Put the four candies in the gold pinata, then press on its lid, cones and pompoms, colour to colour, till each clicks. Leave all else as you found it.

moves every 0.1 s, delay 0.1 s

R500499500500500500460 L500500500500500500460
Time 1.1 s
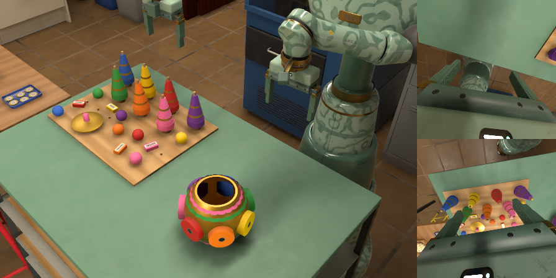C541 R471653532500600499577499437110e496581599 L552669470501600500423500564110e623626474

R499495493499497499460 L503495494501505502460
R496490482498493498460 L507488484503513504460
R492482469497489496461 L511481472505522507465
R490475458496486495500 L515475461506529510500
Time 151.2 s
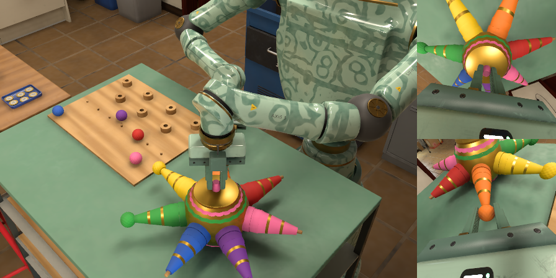C541 R511695454491552415400500510031e486662567 L506675409499600500600501505016e577631413

L501508500
hold
R500500500500500500510
R500500501500500500508 L501506500
R500499502500500500518 L501504500
R500495511 L501503500
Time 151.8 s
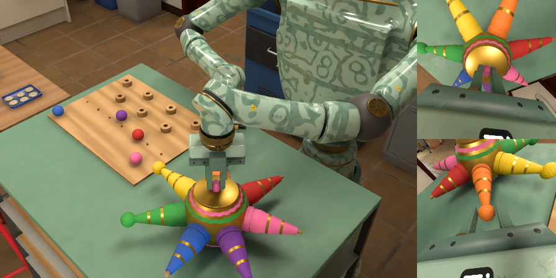C541 R511695454492552415400500510040e486662568 L506675409499600500600501505016e577631413

R501491520501500499500
R497488518507499497500
R490487511515498494500
R481487507521498494500 L501501500
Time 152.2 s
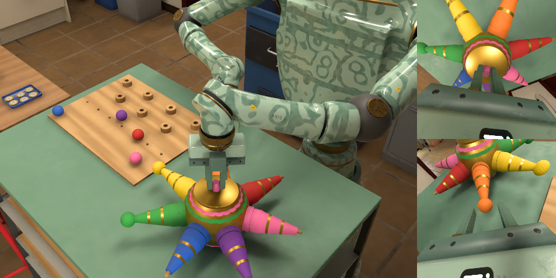C541 R510691461493556417400502509049e483657572 L506675409499600500600501505016e577631413

R475487507525498495500 L501499501500500500500
R468491510527498501500 L501498501500494500500
R461496512528498507500 L501498500500488500500
R457500513528497511500 L500498500500483500500
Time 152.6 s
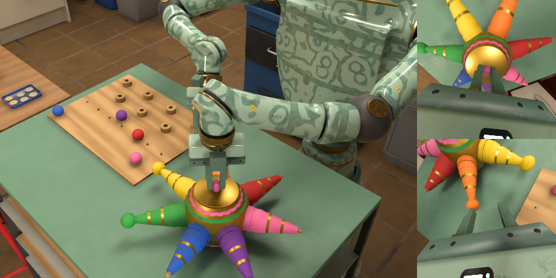C541 R500687464498581441400503508049e474643565 L506675409500600500600500508016e578631413

R455502514528495511500 L500498501500480500500
R456504514528493510500 L500498501500478500500
R457504514529492508500 L501498500501476501500
R460504514530492506500 L501498500501475501500
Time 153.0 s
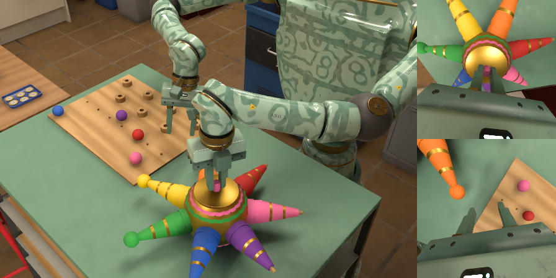C541 R481688470487597478401486498049e470635553 L506675409500600500593500537016e578630413

R462504513530491504500 L500498501500476500500
R464504512530490501500 L500498501500477500500
R466503512530490499500 L500498501500479500500
R471502511528491498500 L501498500500482500500
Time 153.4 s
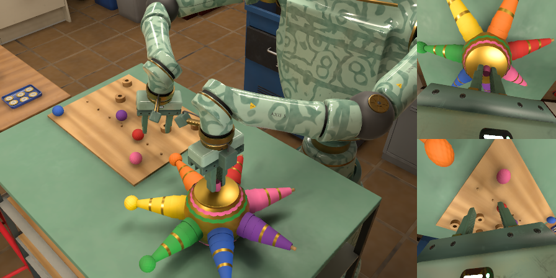C541 R466690475482597514403485480049e470631538 L506675409500600500576500565016e578629412

R476502510524493498500 L501499500500485501500
R483507510515496499500 L501501500500492501500
R491512510507498500500 L500503501
R496510507502499500500 L500503501500500500500
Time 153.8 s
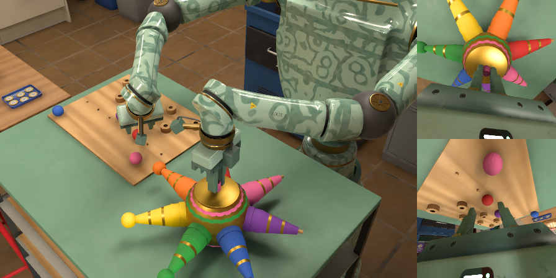C541 R453692480482586548406500466049e473630525 L506675409499600500556501583016e578628412

hold
hold
hold
R498506505
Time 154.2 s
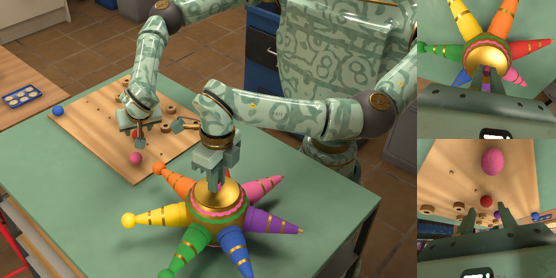C541 R452695482482585550406500465049e473632525 L506675409499600500556501583016e578628412

R497513510
R496517513
R496519513
R496517511
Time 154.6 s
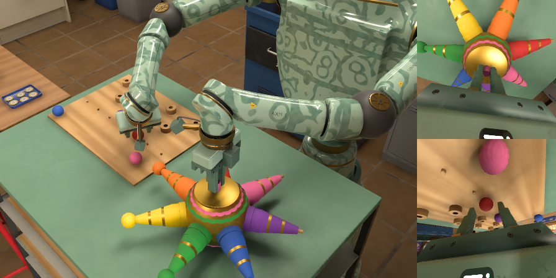C541 R451700485482585550406500465049e473635528 L506675409499600500556501583016e578628412

R497513508
R499507504
hold
hold
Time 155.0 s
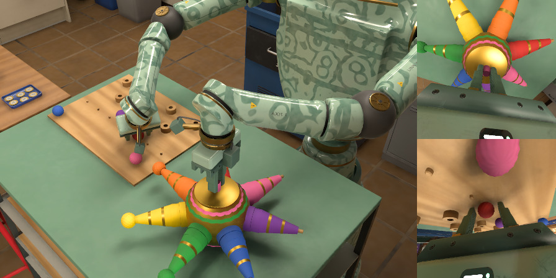C541 R450705489482585550406500465049e473638530 L506675409499600500556501583016e578628412

R500499500500500500460
R500499500500500500460
R500500500500500500460
R500500500500500500490
R500500500500500500490
R500500500500500500490
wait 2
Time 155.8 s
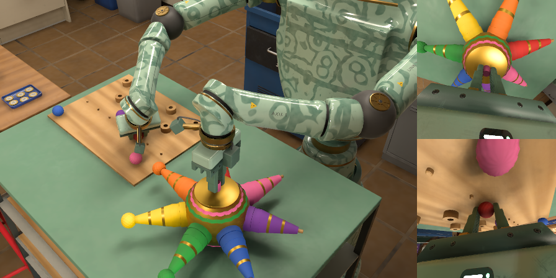C541 R450705489482585550406500465031e473638530 L506675409499600500556501583016e578628412

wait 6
R501491500499500500500
R503482499497500501500
R509484496491500502500
R517493493484500502500
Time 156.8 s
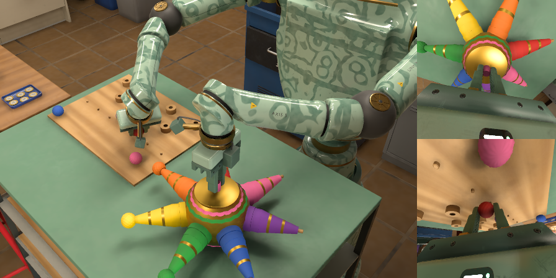C541 R450701488481586548406498465031e472636532 L506675409499600500556501583016e578628412

R523497490478500502500
R527498487475501502500
R529499485473502501500
R531500484472502500500
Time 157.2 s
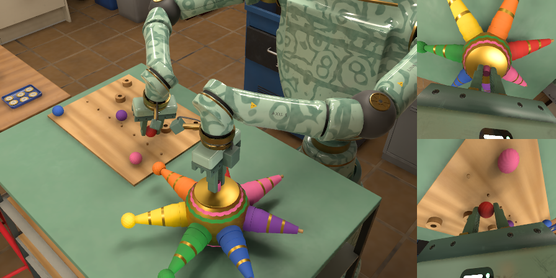C541 R462699483477596515407483469031e470636545 L506675409499600500556501583016e578628412

R534501483472503499500
R536501482472504498500
R537501481472504497500
R538501482472504495500
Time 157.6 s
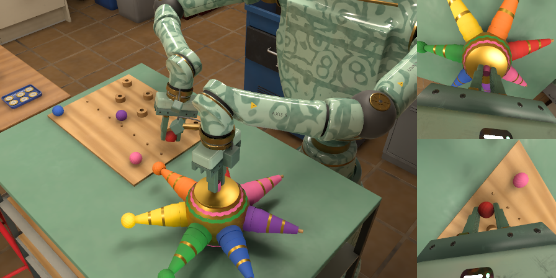C541 R475699477478596481405474481031e472640559 L506675409499600500556501583016e578628412

R540500484472504493500
R541499485472504492500
R542496487472505490500
R542494491473504489500
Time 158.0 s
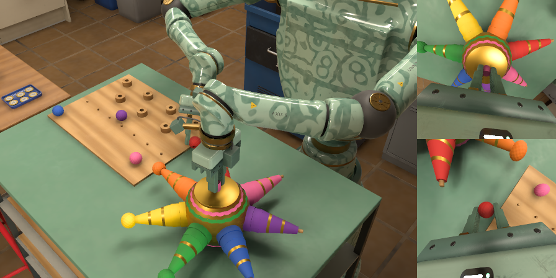C541 R494698469485579441402481499031e476646569 L506675409499600500556501583016e578628412

R539493494474504489500
R533494495478503490500
R521496491486501493500
R510498487493501496500
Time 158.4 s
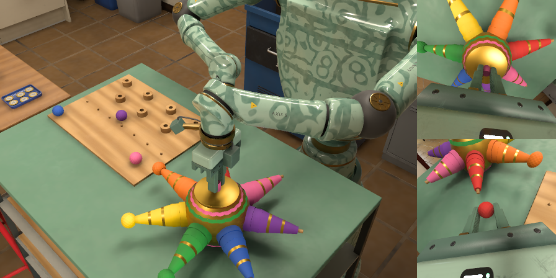C541 R509695466492556418400498508031e484654577 L506675409499600500556501583016e578628412

R503500490
R500500497499500500500
hold
hold
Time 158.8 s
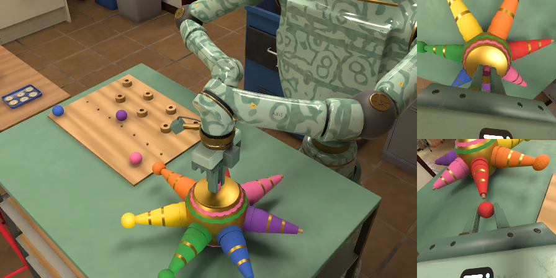C541 R511695463493553415400500509031e485658576 L506675409499600500556501583016e578628412

R500501494 L500505501
R501501489 L500507501
R501500489 L500508501
R499500491 L500509501
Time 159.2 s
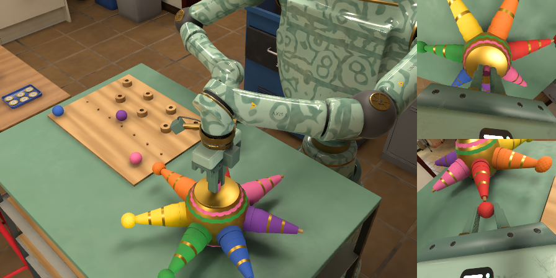C541 R511695460493553415400500509031e486659574 L506675409499600500556501583016e578628412

R498500491
R498500490
R499500490 L500509503
R499500491 L500509504
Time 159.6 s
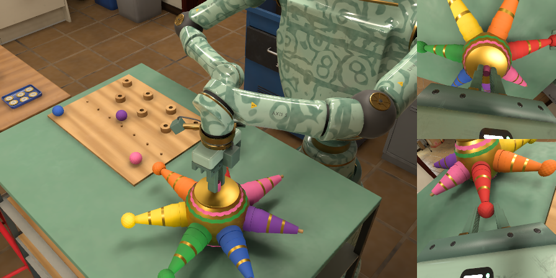C541 R511695456493553415400500509031e485661570 L506675409499600499556501583016e578628412

R498500491499500500500
R498499489
hold
R497499489
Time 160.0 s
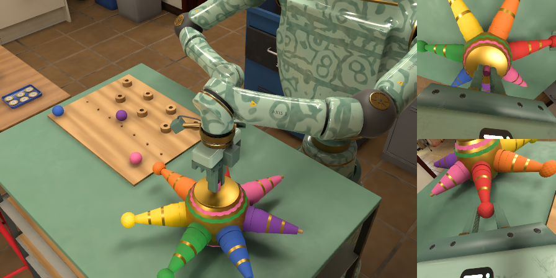C541 R511695456493553416400500508031e485661568 L506675409499600498556502583016e578628412

hold
R498499492
hold
R499499497 L500509504
R499499501 L500508503
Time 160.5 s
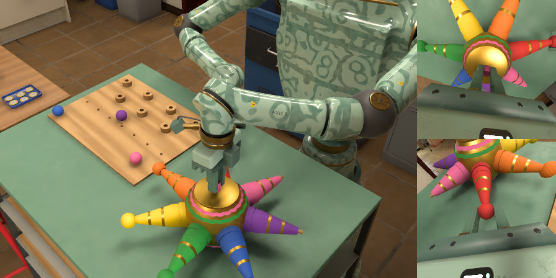C541 R511695455493553416400500508031e485661568 L506675409499600498555502583016e578628412

L501508502
hold
L501508502
hold
R500500501500501500510
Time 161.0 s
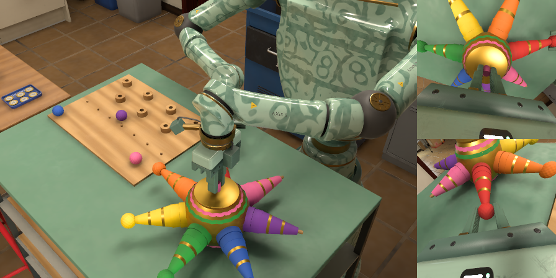C541 R511695455493552415400500508031e485661568 L506675409499600499556501583016e578628412

R500500501500501500509 L500506503
R500499503500500500509 L501504503
R500495512 L501503503
R501492520500501497500
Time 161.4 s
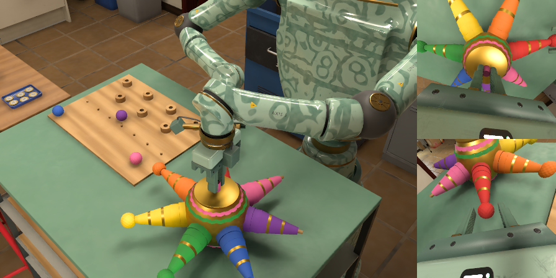C541 R511695456492553415400500509050e485661569 L506675409499600499556501583016e578628412

R499490516501506488500
R496491507502511478500 L500503502
R493490500503516469500
R490490498504520464500
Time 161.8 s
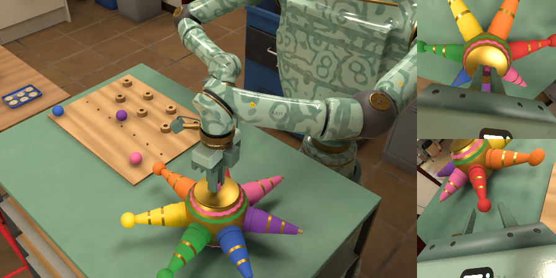C541 R510691462495555417403517517050e484657574 L506675409499600499556501583016e578628412

R485491498505523464500 L501501502
R480493499507524465500 L501499502500499500500
R473497501508526466500 L501498502501494500500
R465500502509528468500 L500498501501488500500
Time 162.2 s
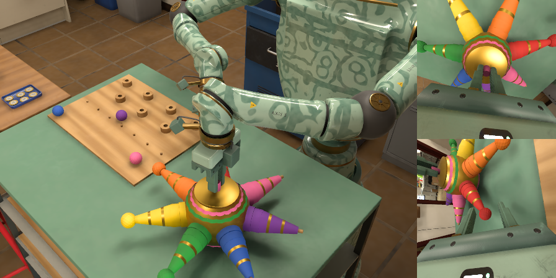C541 R502687461501564423442563552050e482654573 L506675409499600499554501584016e578628412

R461502504510530469500 L500498500500483500500
R458503505510531470500 L500498500500480500500
R457504507510531471500 L501498500500478500500
R456503508510532471500 L501498500500476500500
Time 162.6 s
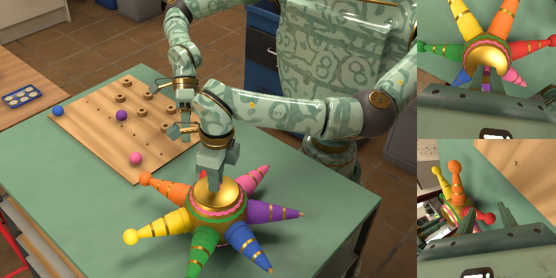C541 R484689462501574433504567574050e479649572 L506675409499600500529501596016e578627411

R456503509509531471500 L501498501500476500500
R456503509509531471500 L501498501500476500500
R459502510510531471500 L500498501500478500500
R461502510510531471500 L500498500500479500500
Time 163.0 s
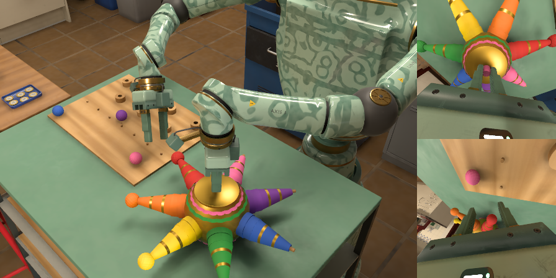C541 R467690465506581442557545568050e477646569 L506675409500600499497501600016e578625411

R465502509510528474500 L501498500500482500500
R470503507509523478500 L501498500501485500500
R483508501506515486500 L501500501501492500500
R495513496503507494500 L501503501
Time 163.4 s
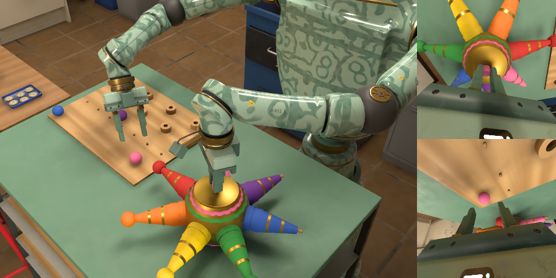C541 R450692469518585450592503538050e474644563 L506675409500600500468500595016e578624411

R501510496 L501503501500500500500
hold
hold
hold
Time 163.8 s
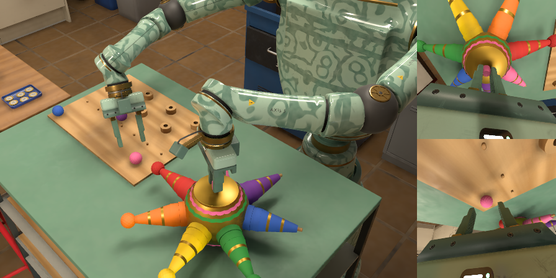C541 R450695468519585451594500535050e474645559 L505675409500600499467501595016e578624411

R502506495
R503512490
R504517488
R505518488
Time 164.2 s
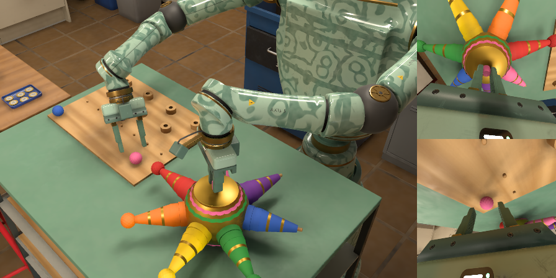C541 R451699465519585451594500535050e474647557 L505675409500600499467501595016e578624411

R504516490
R503512492
R502507496
hold
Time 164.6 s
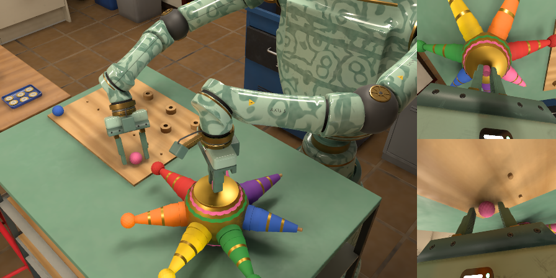C541 R452705461519585451593500536050e476650552 L505675409500600499467501595016e578624411

hold
R500499500500500500460
R500499500500500500460
R500499500500500500460
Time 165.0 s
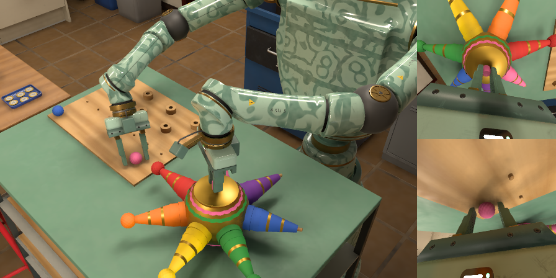C541 R452705461519585451594500535049e476651552 L505675409500600499467501595016e578624411

R500499500500500500490
R500499500500500500490
R501500500500500500490
hold
hold
R500499500
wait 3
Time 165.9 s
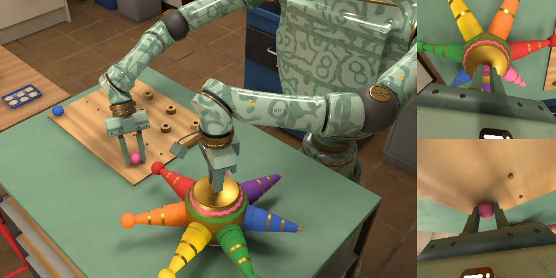C541 R452705461519585451594500535031e476651552 L505675409500600499467501595016e578624411

R502490500499499501500
R504481500498497503500
R510484501496489510500
R518491501493480517500
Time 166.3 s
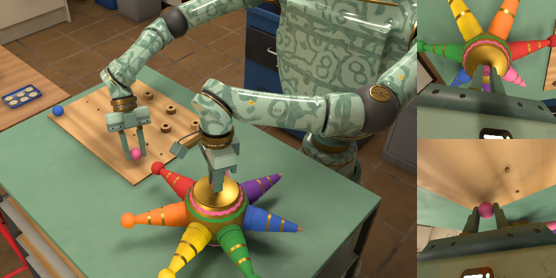C541 R454700461517585449592505539031e475649554 L505675409500600499467501595016e578624411

R525496501491473523500
R528497501490470527500
R529497501491470528500
R531497502492469528500
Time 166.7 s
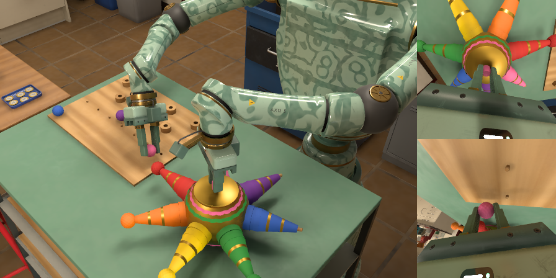C541 R464698461508582443561541568031e477650562 L505675409500600499467501595016e578624411

R532497502492469528500
R532497502492470528500
R533497503493470529500
R533497504494470529500
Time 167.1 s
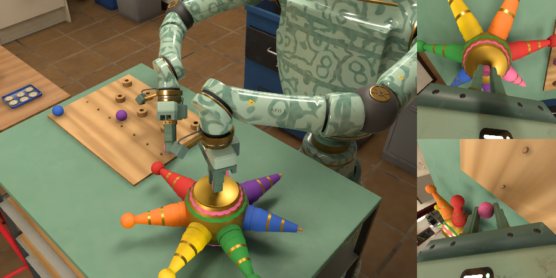C541 R476697462501577437511563577031e479651570 L505675409500600499467501595016e578624411

R533497504494471529500
R533498504494471531500
R532498504493472532500
R531498504493473531500
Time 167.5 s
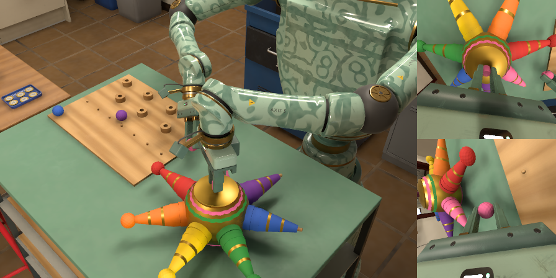C541 R492696464496569428442557558031e482652575 L505675409500600499467501595016e578624411

R529498504493473532500
R528498504493474533500
R526498503493477531500
R522498501494481528500
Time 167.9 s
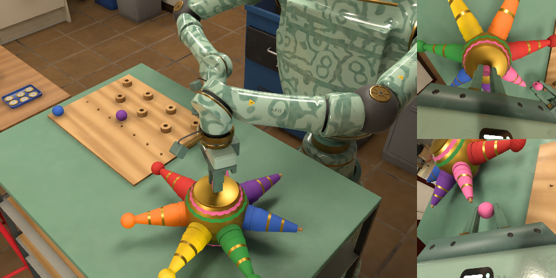C541 R505695466494559419405523523031e484654578 L505675409500600499467501594016e578624411

R514499495496488519500
R506500489498494509500
R502500491
hold
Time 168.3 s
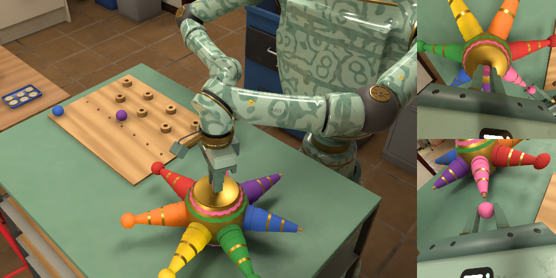C541 R510695463494553415400500507031e486657577 L505675409500600499467501594016e578624411

hold
hold
R500500495499501500500 L501505500
R499500491 L501507500
R499500490 L501508500
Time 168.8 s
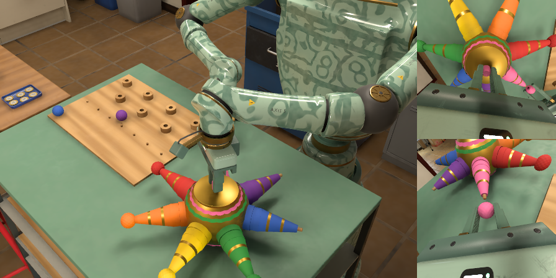C541 R510695462494553415400500508031e486658576 L505675409500600499467501594016e578624411

R499500490 L501509500
R499500490
R498500490
R499500490 L502509502
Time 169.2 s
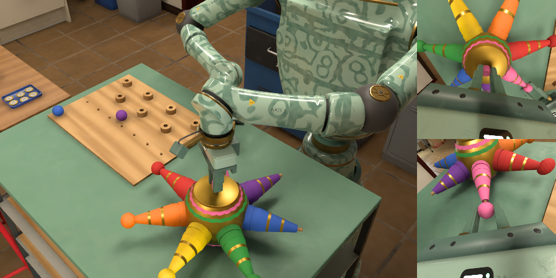C541 R510695458493552415400500508031e486661572 L505675409499600499467501595016e578624411

R499500491 L502509503
R499500491
R499499489
hold
